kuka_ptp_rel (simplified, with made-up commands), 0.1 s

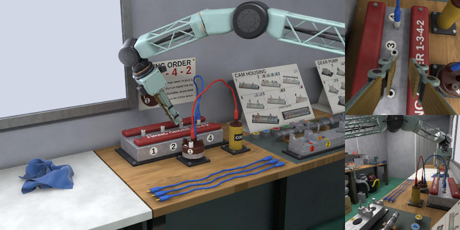R joints 50 73 38 -22 92 137, 561 -821 140, -51 3 -86, 6 100 0, 26. Torso joints 221. Camera 1347 615 653, -46 -84 -29, -87 48 -3

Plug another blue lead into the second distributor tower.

PTP_REL {A1 -0.24, A2 -2.71, A3 5.68, A4 2.58, A5 -5.98, A6 -0.33}
GRIP(28.3)
